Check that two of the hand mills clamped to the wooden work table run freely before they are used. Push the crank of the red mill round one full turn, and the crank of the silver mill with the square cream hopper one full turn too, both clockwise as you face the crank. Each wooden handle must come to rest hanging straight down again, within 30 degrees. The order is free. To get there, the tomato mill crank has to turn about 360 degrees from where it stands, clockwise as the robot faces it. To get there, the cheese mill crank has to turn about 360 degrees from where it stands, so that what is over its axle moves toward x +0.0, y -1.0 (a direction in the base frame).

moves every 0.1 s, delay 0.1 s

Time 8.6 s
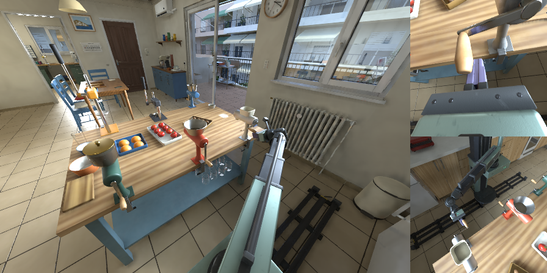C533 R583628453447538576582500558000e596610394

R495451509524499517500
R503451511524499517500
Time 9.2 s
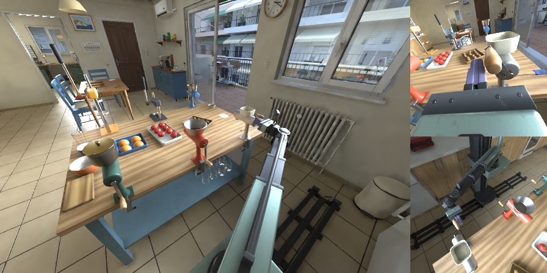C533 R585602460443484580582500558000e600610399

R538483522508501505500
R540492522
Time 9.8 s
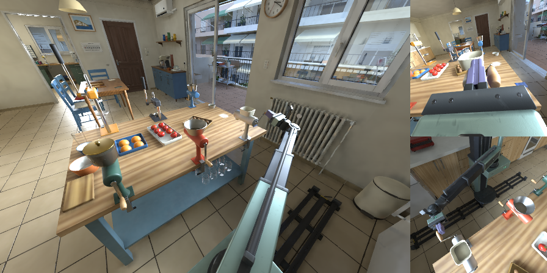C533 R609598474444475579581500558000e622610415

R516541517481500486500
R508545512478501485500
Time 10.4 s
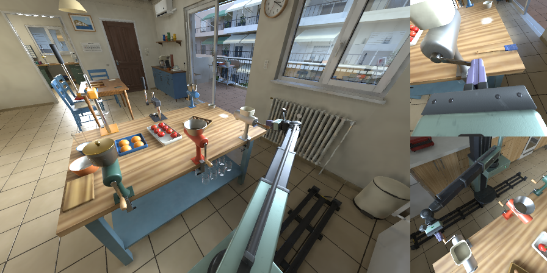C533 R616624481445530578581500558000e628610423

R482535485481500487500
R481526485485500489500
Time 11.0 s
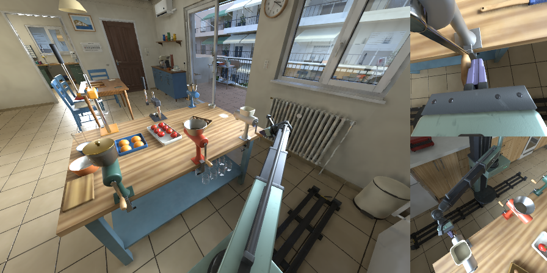C533 R605641473456565562582500558000e613610421

R501502496499500500500
R508501494499500500500
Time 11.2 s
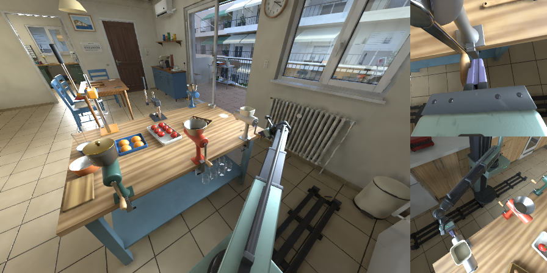C533 R604642471457567561582500558000e612610420

R516501487499500499500
R521502481498500499500
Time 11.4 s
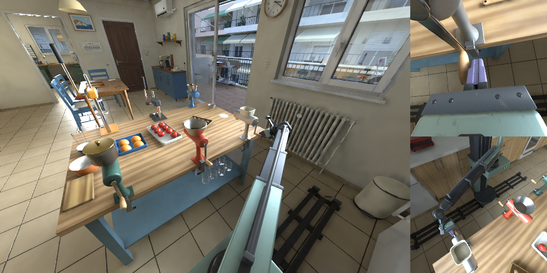C533 R605642470457567560582500558000e613610419

R521505477496500497500
R519508476494500496500
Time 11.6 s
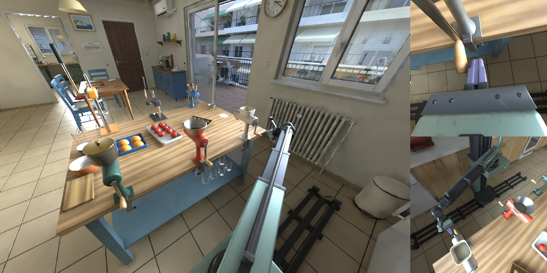C533 R610643466458568560582500558000e617610416

R515509481493500495500
R510509487494500496500
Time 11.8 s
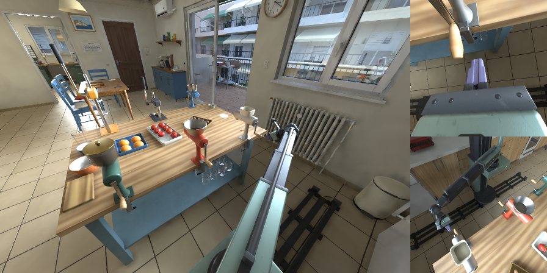C533 R615645459461573556582500558000e620610411

R505506493496500497500
hold
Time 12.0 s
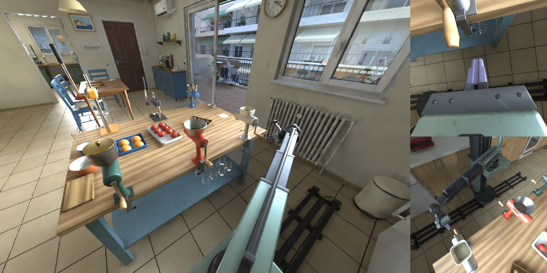C533 R617647457462576553582500558000e620610411

hold
hold
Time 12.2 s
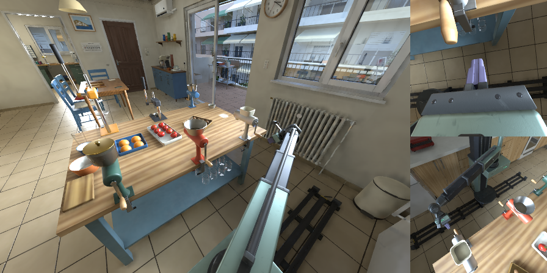C533 R617647457464577552582500558000e620610411

hold
B500505500
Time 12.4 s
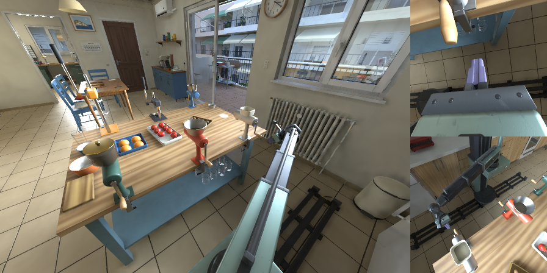C533 R617647457464577552582500558000e620610411

B500513500
B500522500
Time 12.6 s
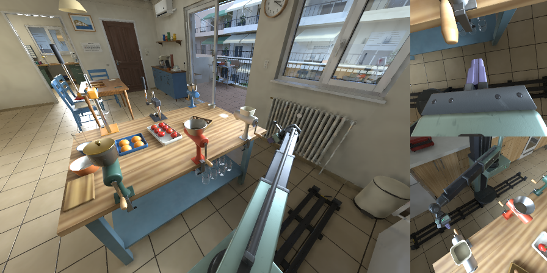C533 R617647457463577552582500558000e621610411

B500531500
B500539500
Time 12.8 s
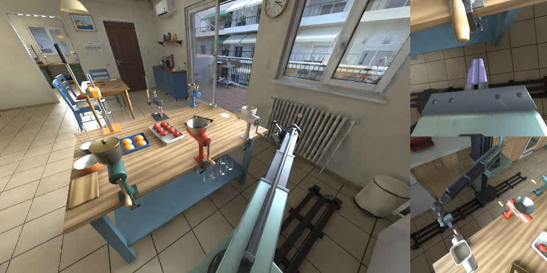C533 R617647457463577552582500558000e621610412

B500547501
B501553501
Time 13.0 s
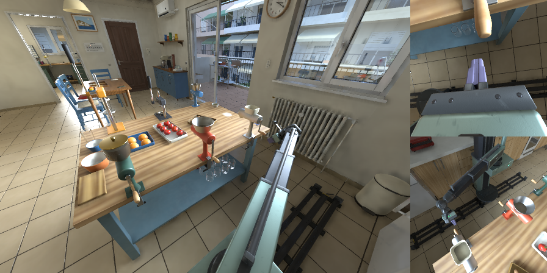C533 R617647457463577552582500558000e622610412

B501558500
B500562500
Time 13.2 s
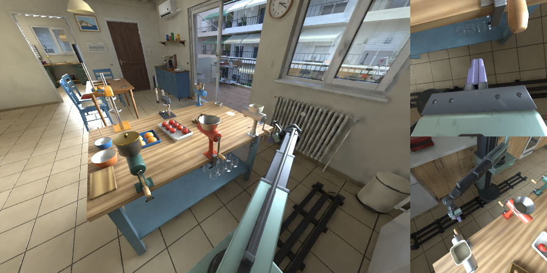C533 R617647457464577552582500558000e623610413

B501565501
B501566501
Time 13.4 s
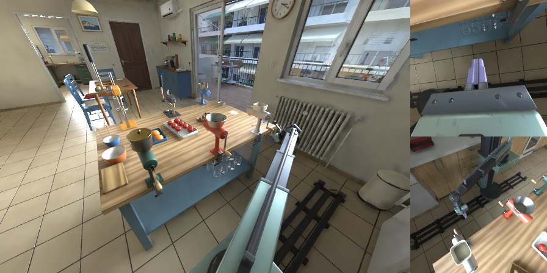C533 R617647457463577552582500558000e623610413

B501567500
B501567500
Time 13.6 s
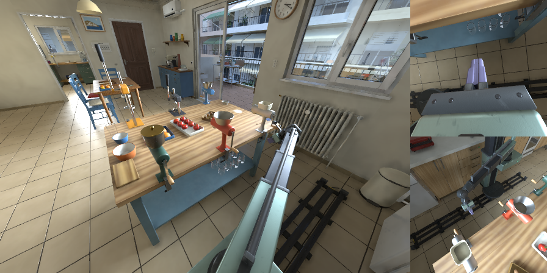C533 R617647457464577552582500558000e623610413

B500566501
B501562501
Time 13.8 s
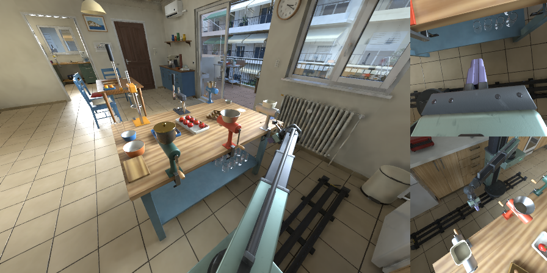C533 R617647457464577552582500558000e623609413

B501558500
B501553500
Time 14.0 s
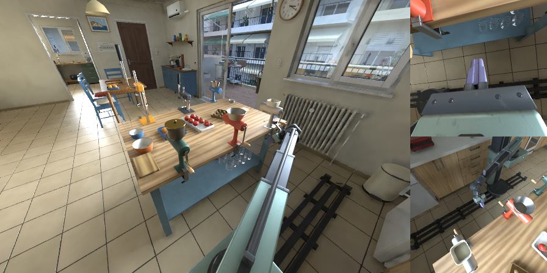C533 R617647457464577552582500558000e620610411

B501547500
B500539500
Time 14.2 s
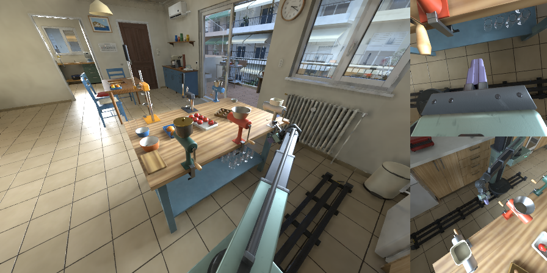C533 R617647457464577552582500558000e623609413

B500531500
B501523501
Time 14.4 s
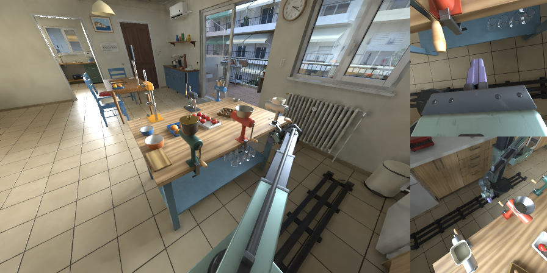C533 R617647457464577552582500557000e622609412

B501515501
hold
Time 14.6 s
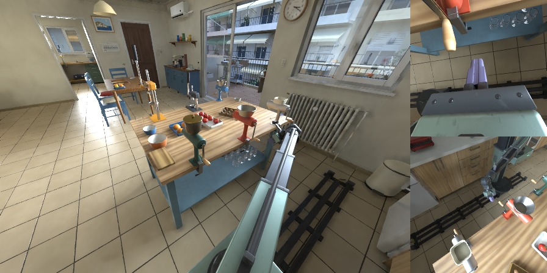C533 R617647457464577552582500558000e621609411

hold
hold
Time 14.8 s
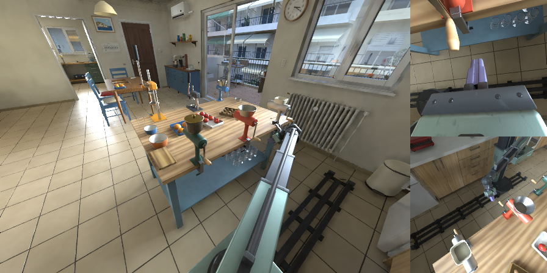C533 R617647457464577552582500557000e620610411

hold
hold
hold
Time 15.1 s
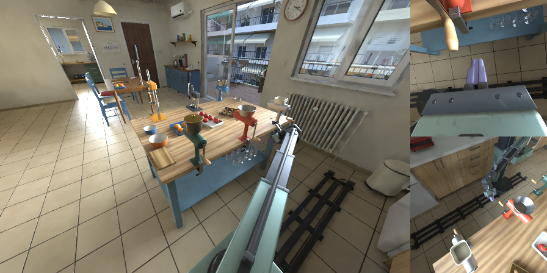C533 R617647457464577552582500558000e620610411

R493504502496500498500
R486509506493500496500
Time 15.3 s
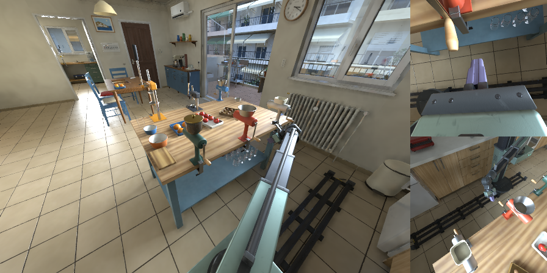C533 R617647457464578552582500558000e620610411

R480508516493500495500
R477506524495500496500
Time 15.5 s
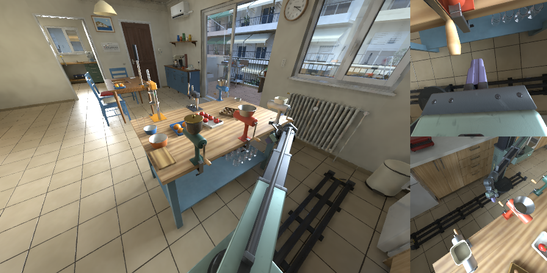C533 R613649459467582547582500558000e617610414

R479503524
R484501519499500499500
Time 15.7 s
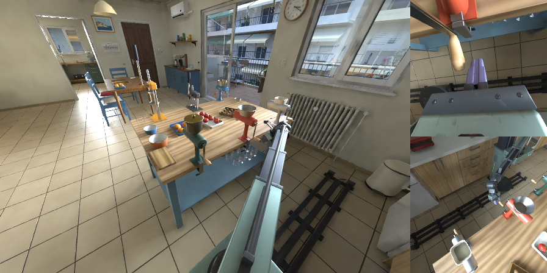C533 R607651466469584544582500558000e609610422

R488501512
R491501505499500499500
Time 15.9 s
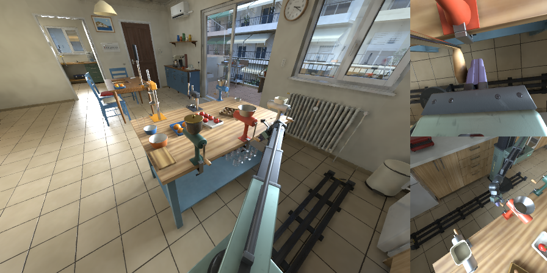C533 R605651468469584544582500558000e608610424

R488502496498500499500
R483503488497500498500
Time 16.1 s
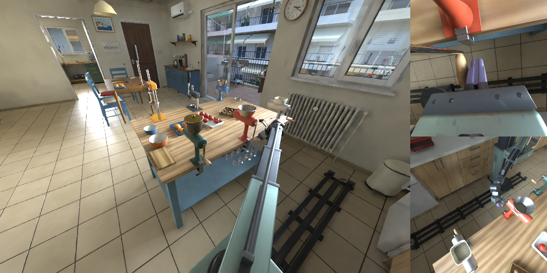C533 R602651469470585543582500558000e606610426

R476501480
R470498475501500501500
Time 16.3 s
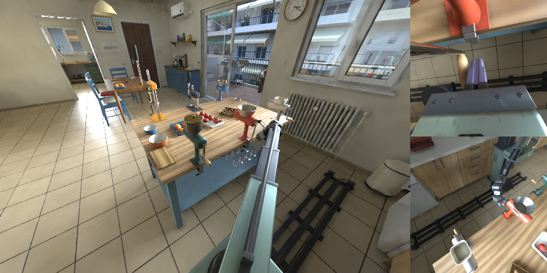C533 R598652465471586541582500557000e602610424

R468493472507500505500
R469487471512500509500
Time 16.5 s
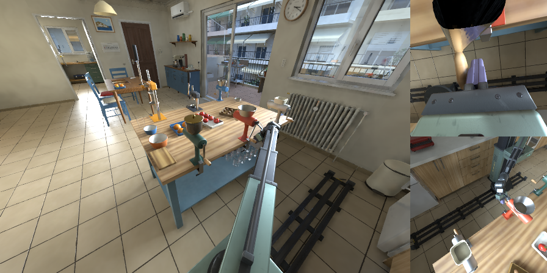C533 R589650458469583545582500557000e593610414

R471478473517500512500
R473470477521500514500
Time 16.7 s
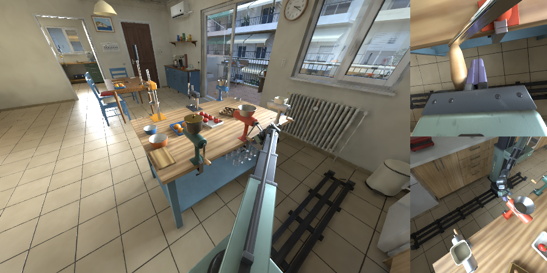C533 R585647453464577552582500557000e591610408

R476463483523499516500
R480457490525499518500
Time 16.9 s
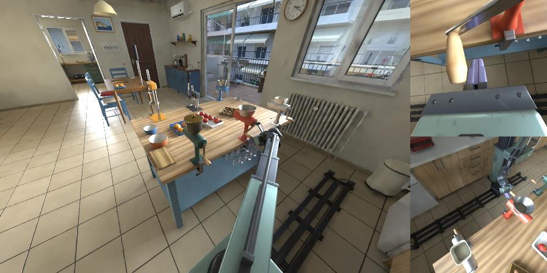C533 R578638448454559566582500557000e588610394

R485453498526500518500
R488451503525500517500
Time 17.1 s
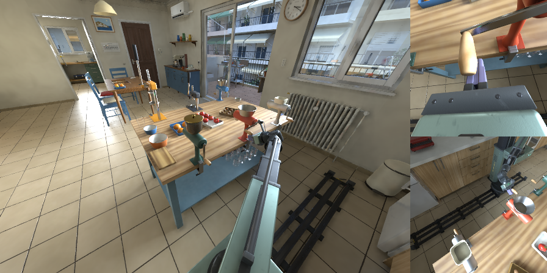C533 R575631447448544573582500558000e588610390

R494451506525500517500
R499450508524500517500
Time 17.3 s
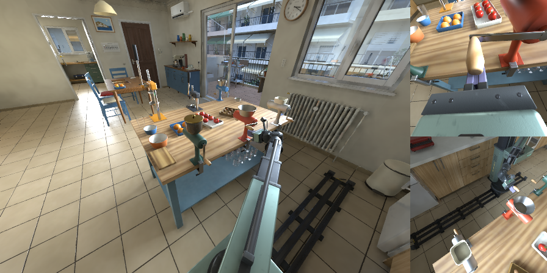C533 R572618448443518580582500558000e587610387

R507452510523500516500
R513453512523500516500
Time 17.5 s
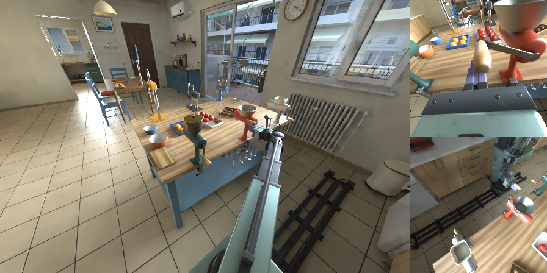C533 R572611450442503582582500558000e588610387

R520458515521500515500
R525462517519500513500
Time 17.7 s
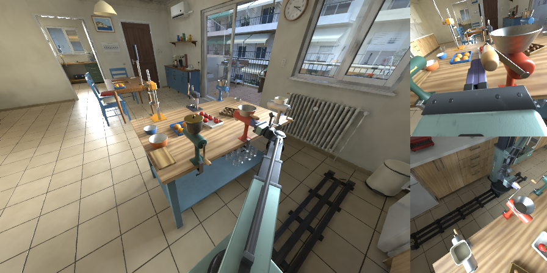C533 R576601452443483580582500558000e590609390

R529467519517501511500
R532473521514501509500
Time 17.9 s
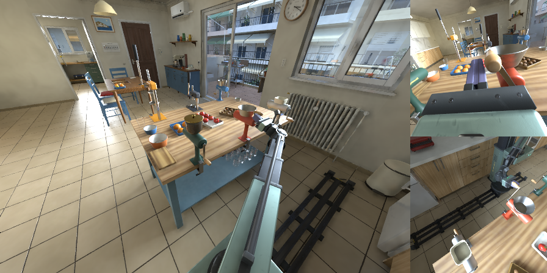C533 R581594456445468577582500558000e594610395

R536480522510500507500
R538487523506500505500
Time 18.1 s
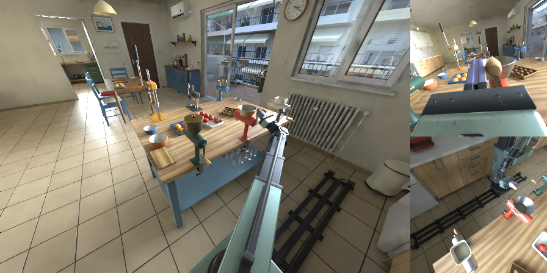C533 R588589461448458574582500558000e599610401

R539495523
R540502522499500499500
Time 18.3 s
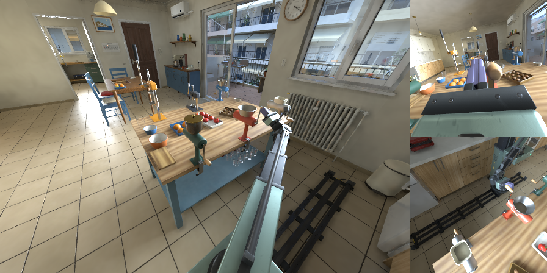C533 R596587466449454573582500558000e606610408

R539510522495500496500
R535517521490501494500
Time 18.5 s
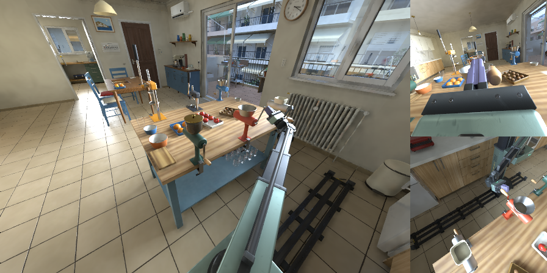C533 R605588470448456573582500558000e614610413

R529525521486501491500
R524532520483500488500
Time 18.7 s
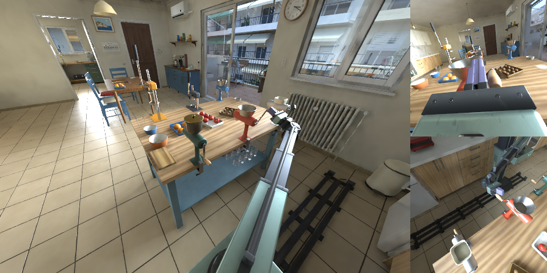C533 R613594476445469578582500558000e626609418

R520539518481500487500
R514543515479500486500
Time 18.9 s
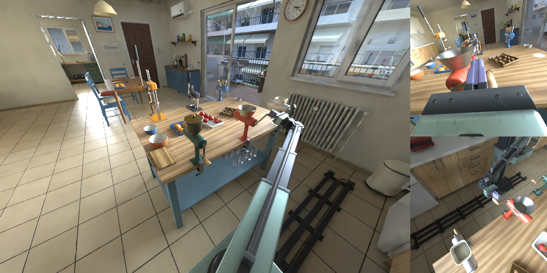C533 R617600479443481580582500558000e629610419

R508546511478500485500
R504548507477501484500
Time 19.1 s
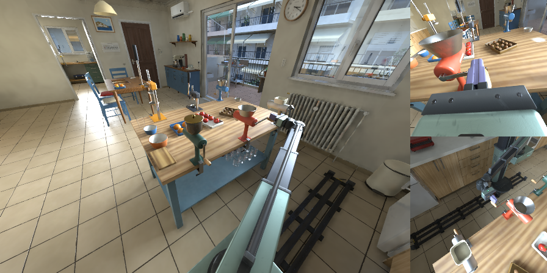C533 R620610483442500582582500558000e633610422

R500549501477501483500
R496548496476500483500
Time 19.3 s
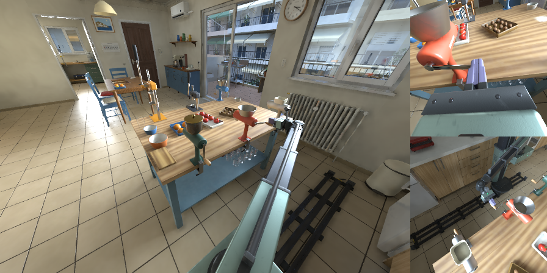C533 R620622484445526579582500557000e632610425

R490547492475500483500
R486544488475500483500
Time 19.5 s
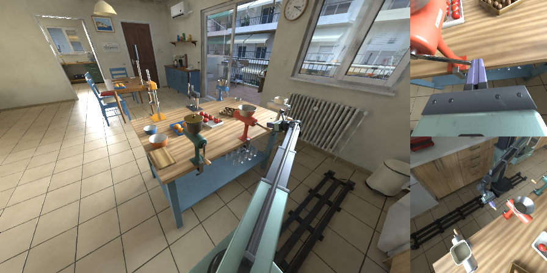C533 R619630483448542574582500557000e631610425

R481539484476500483500
R477534481478500484500
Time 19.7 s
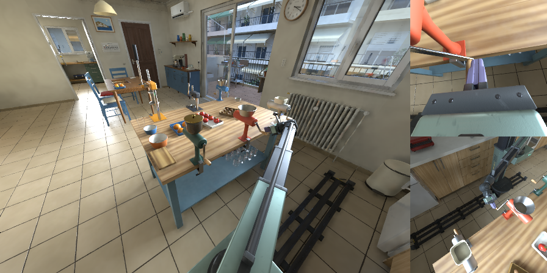C533 R615639480454561565582500557000e626610427

R477526481482500487500
R478520482485500490500
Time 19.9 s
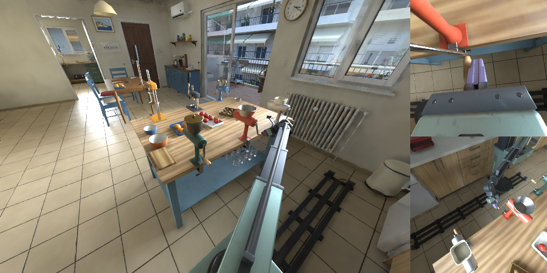C533 R610646475462575555582499557000e618609427

R481514485489500494500
R484509488493499496500
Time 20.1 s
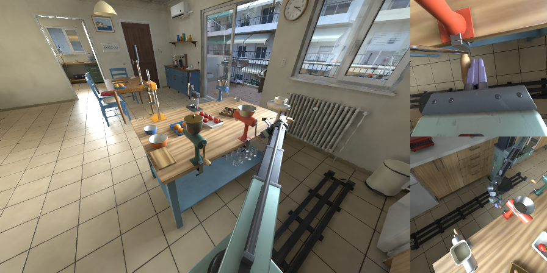C533 R606650472468582547582500557000e611609427

R488505492496499497500
R492502495497500498500
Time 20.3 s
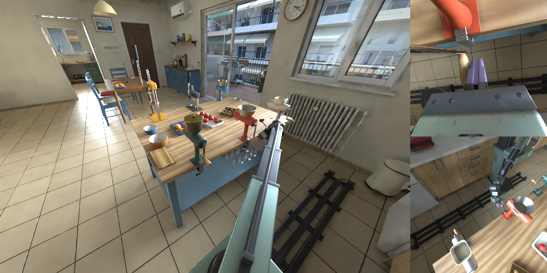C533 R603651469470585543582500558000e606610426

R501501496
R509500494
